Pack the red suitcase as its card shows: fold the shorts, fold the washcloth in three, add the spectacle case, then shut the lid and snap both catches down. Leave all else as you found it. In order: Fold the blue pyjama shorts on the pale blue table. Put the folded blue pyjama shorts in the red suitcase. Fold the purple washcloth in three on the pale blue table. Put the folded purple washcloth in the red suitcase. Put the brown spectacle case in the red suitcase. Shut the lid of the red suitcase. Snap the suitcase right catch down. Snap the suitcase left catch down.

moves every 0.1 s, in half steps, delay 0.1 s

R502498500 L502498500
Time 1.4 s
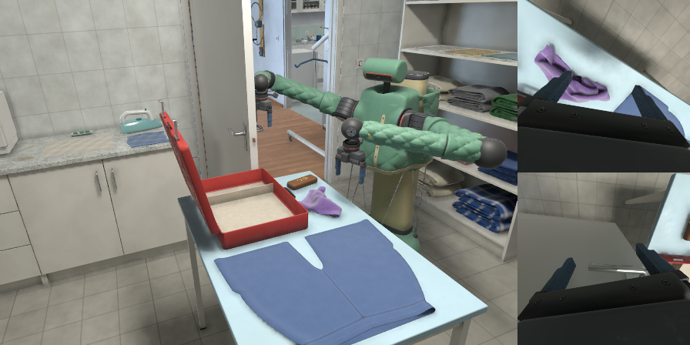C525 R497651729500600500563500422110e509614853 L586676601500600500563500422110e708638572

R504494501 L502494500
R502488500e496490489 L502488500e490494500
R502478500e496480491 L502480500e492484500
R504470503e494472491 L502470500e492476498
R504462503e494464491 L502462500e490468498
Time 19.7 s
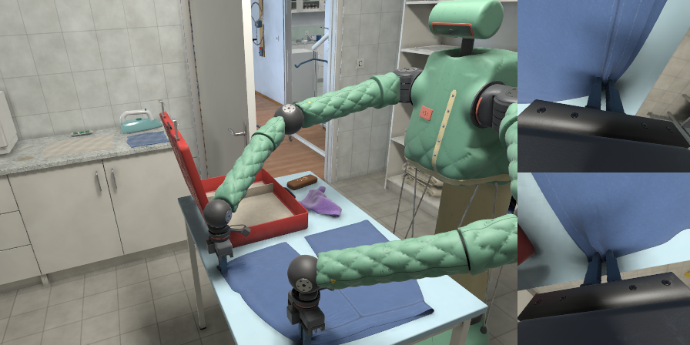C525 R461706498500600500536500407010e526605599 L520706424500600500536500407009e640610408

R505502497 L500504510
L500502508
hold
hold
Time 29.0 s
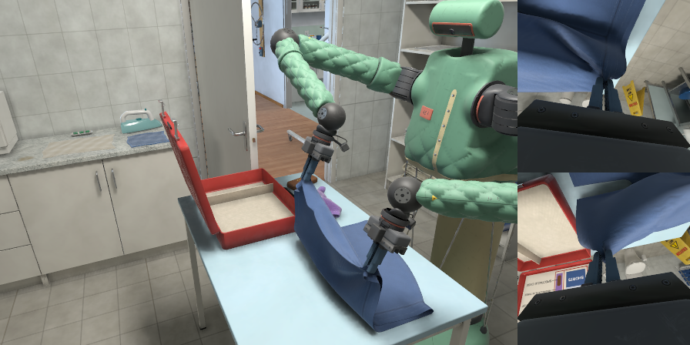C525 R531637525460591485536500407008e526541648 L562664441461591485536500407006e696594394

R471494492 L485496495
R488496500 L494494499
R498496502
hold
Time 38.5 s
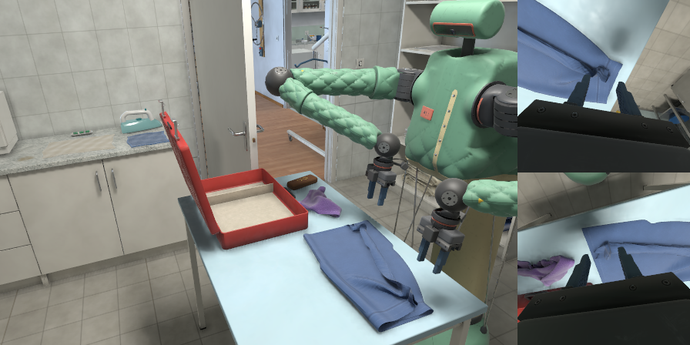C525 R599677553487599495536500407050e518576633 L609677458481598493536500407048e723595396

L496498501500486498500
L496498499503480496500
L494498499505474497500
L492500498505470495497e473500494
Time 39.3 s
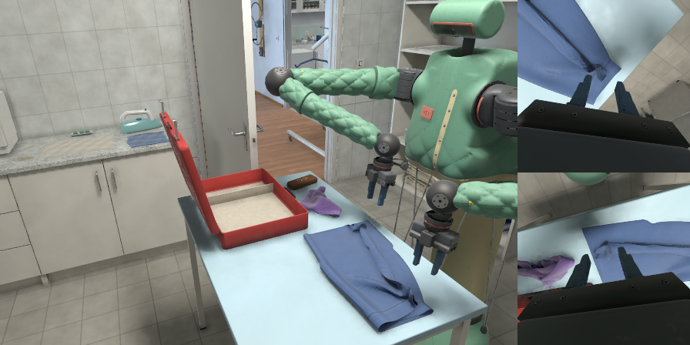C525 R599677553487599495536500407050e518576633 L607678457488599493564502423043e717596395

L492506498505470497500e474506499
L493508496505470495496
L491510496505468495500
L489510496505468495500
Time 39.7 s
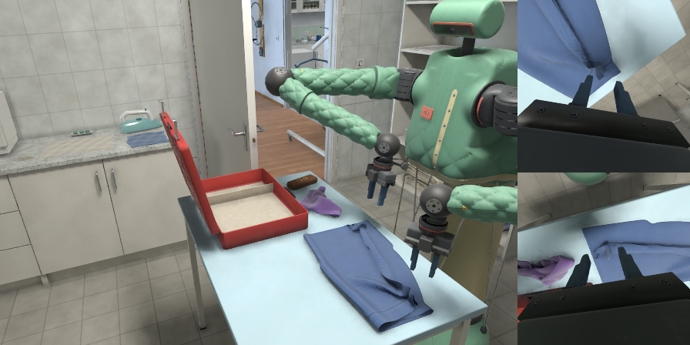C525 R599677553487599495536500407050e518576632 L604680455493600495580502440039e713596395

L491510496505470495500
L491512496505470495497
L491514496503468495500
L491514496503468496500
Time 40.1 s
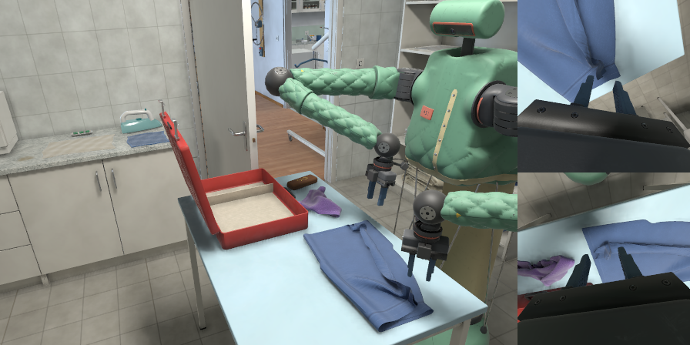C525 R599677553487599495536500407050e518576632 L602683454498600498592501460036e709598394

L489520494502470498500
L489526494502474498500
L491534496502480500500
L494536499500486500500
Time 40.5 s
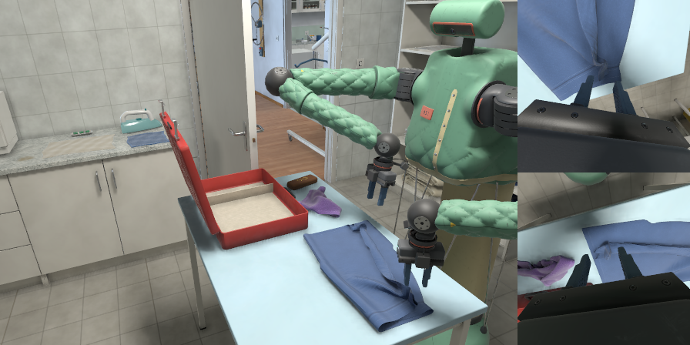C525 R599677553487599495536500407050e518576632 L599688452501600500598499482036e706600394

L500534500e480510500
L502530502e480506500
L502520502
L502512502
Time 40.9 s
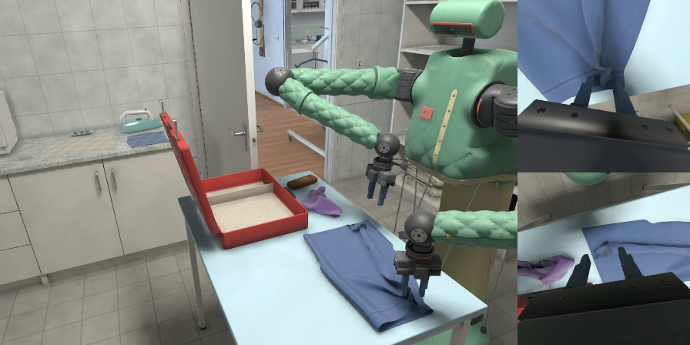C525 R599677553487599495536500407050e518576632 L599696452501600500599499488036e704602394

hold
hold
hold
hold
L502496502500500500464
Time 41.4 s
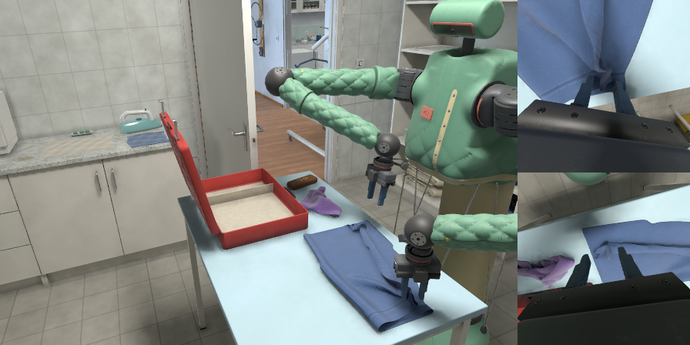C525 R599677553487599495536500407050e518576632 L599698452501600500599499488036e703602394

hold
hold
hold
hold
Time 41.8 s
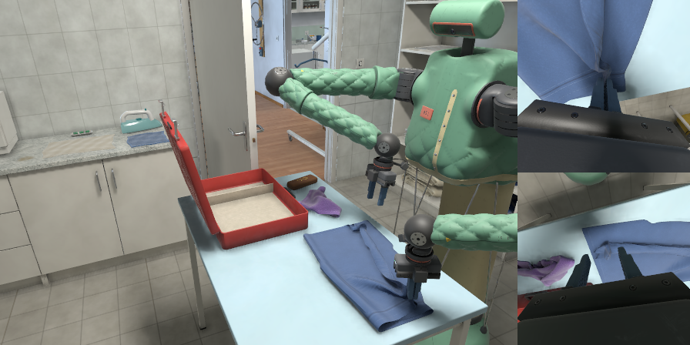C525 R599677553487599495536500407050e518576632 L599698452501600500599499488003e703602394

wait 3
R499498496500500500497 L502498502499500504500
R497498485500500498493 L504498503501500506500
R493498472 L506498499502500511500
R490498459500500498493 L509496498501500515500
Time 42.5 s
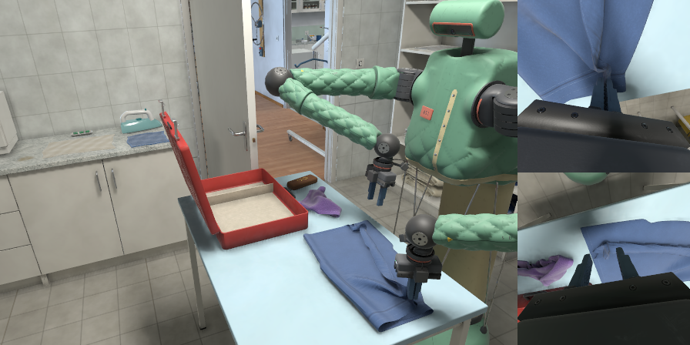C525 R599677552487599495536500407044e518576632 L599698452499600500599501488003e705602394

R486498448502500498500 L509496498502500519500
R483500441503500496494e503498464 L508496500504500521500
R482500437501500496500 L510496500503500523500
R482500437501500496493 L511498498503500525500
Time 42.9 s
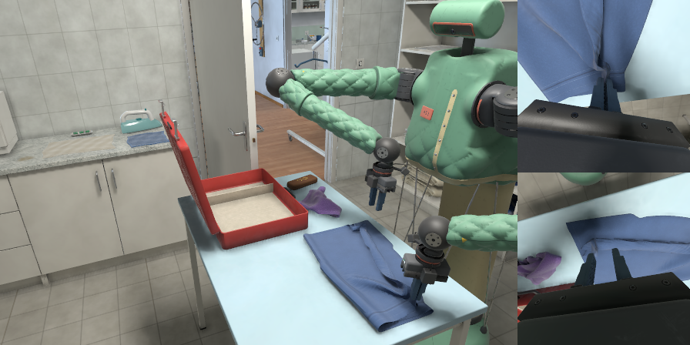C525 R596677541490599497536501407030e519576625 L600698451486599502598514488003e714600395

R482500437501500496500 L511498498503500525500
R482502437501500496494 L511496498503500523500
R480502439501500496500 L511498498503500523500
R480502437501500496496 L509498498503500523500
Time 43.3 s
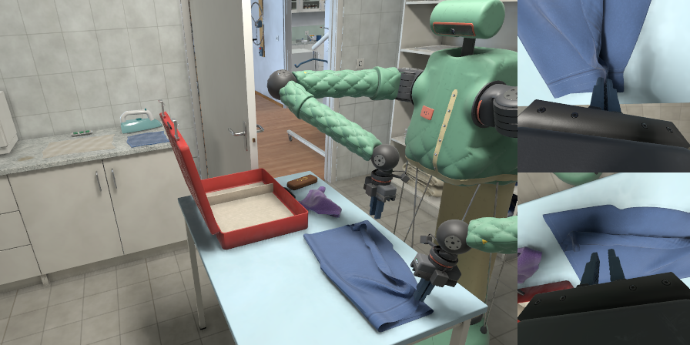C525 R592678527493600498536501407017e520577618 L602698450469595504594531489003e725598397

R482504439 L509500498503500523500
R482506439500500498496e509514457 L509500498503500523500
R480508439501500496500e508512459 L509502498505500524500
R482510439 L509504496503500523500
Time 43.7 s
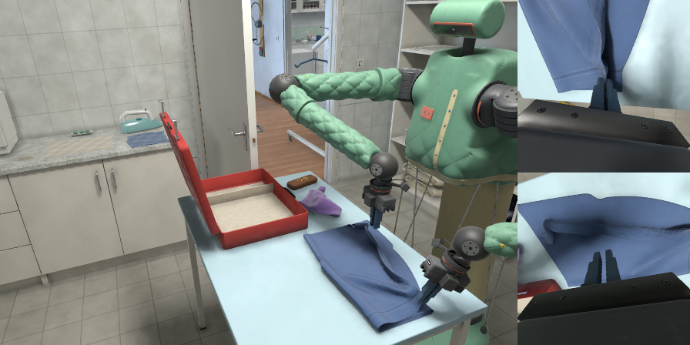C525 R588679515495600499536501407009e522579609 L604698449455589507589545490003e734595399

R482512439499500496500 L509506496503500523500
R481512441501500496491 L509508498503500523500
R482510447501500496500 L507506497504498521500
R486510456 L506506499503500517500
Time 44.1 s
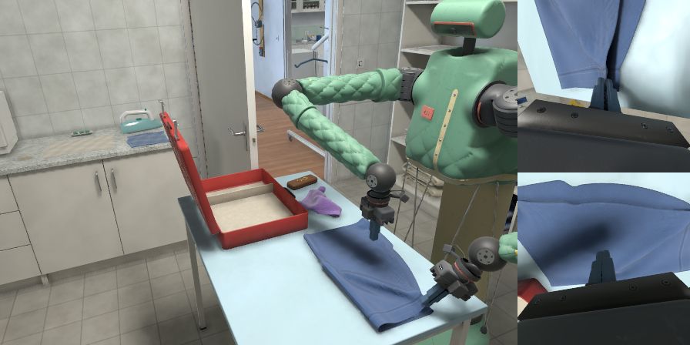C525 R583682499499600500536501407000e524583601 L606700448439579509578562491003e740593400

R490508469 L506502501502500513500
R493504482 L505500503500500508500
R497500493
hold
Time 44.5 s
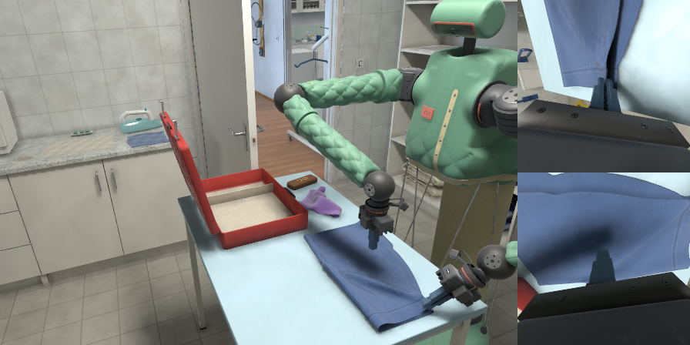C525 R581684492500600501536501407000e525585597 L607701447432572510572569493003e742592401

hold
R502498502500500498500
hold
R502496502
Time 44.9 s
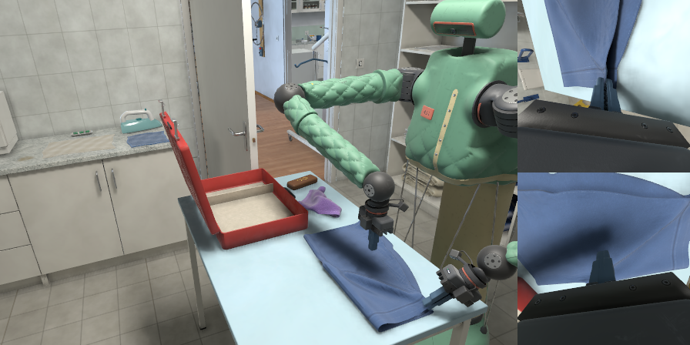C525 R581684491500600500536500407000e525586596 L607702447432572510572569493003e742592401

hold
hold
hold
R504496503
hold
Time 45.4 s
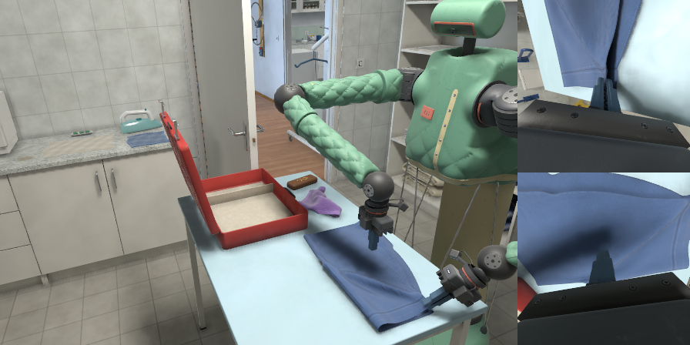C525 R581684491501600501536500407000e525586596 L607702447432572510572569493003e742592401

R502496502
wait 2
R502498502500500502510 L502498502500500500510
R500498502500500502506 L502496502500500500506
R496498501498500500512 L502494502500500502516
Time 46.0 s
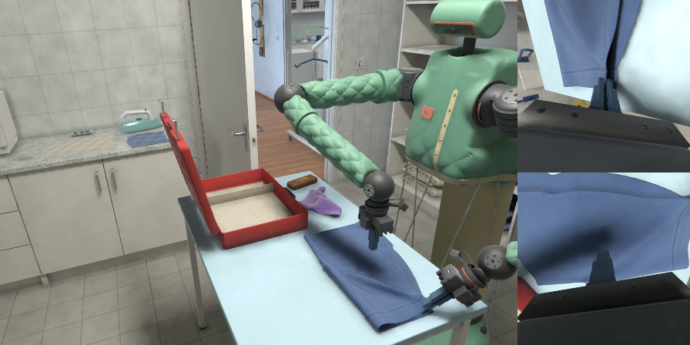C525 R581684491500600501536501407000e525585596 L607702447432572510572569493003e742592401

R484498499 L508486502
R476498497500498502521 L516478499500500500517
R466496497500498502500 L529464500498502498500
R460496496500500500504 L536454501497504495504
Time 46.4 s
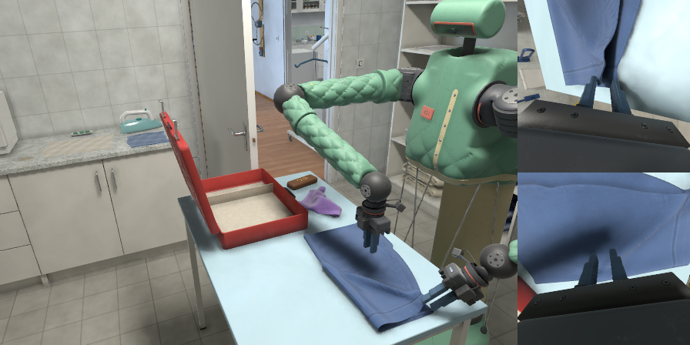C525 R578684490500600500536500407026e525586597 L608699447431572510572569493026e744591402

R464498497 L531458508492510490500
R470498498500500500504 L519470518487516485505
R472500498 L510476529486520481500
R476502497498500500505 L505478534486520481504
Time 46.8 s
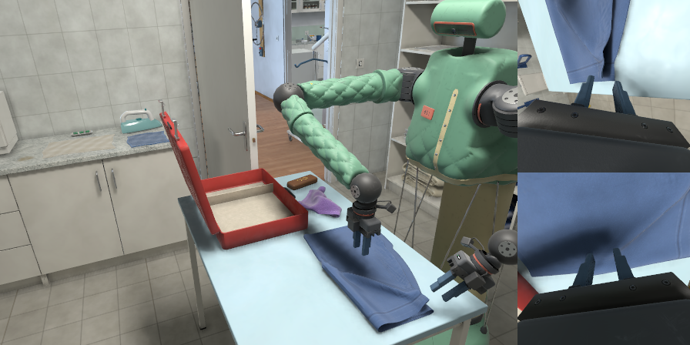C525 R570684489500600500536500407034e524586599 L614691448437577511575564484035e751585405

R480502498 L502480539484520480500
R482500498500500502504 L499482543484518480504
R484500499 L497484544486518481500
R486502499500500500504 L495486546486518481505
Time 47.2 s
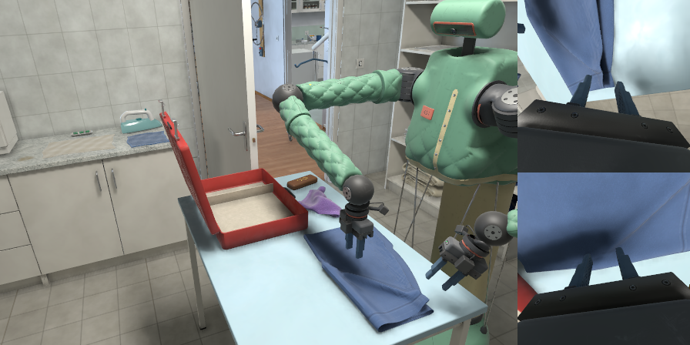C525 R565685488500600500536500407043e524587601 L615688455449586510580551468043e746587403

R485502501 L492488547486520481500
R485502501500500500504 L490490549486520481504
R486502499 L490494547488520481500
R488502500500500502504 L491496545489522483504
